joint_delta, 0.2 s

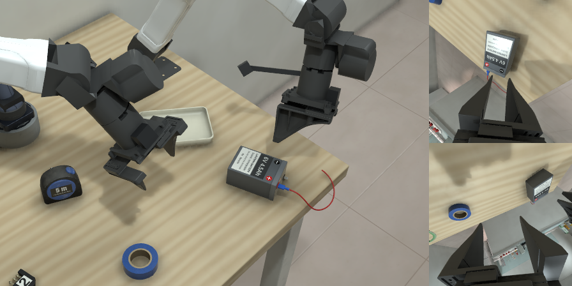R joints 50 17 88 39 102 47, 362 59 132, 52 31 -80, -8 95 31, 75. L joints -12 27 79 67 66 9, 446 306 102, 21 -38 -90, -29 86 -43, 31. Camera 874 -411 921, -44 54 -72, 73 68 6

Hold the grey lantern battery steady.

R535577400516510480500 L491555441526474518500
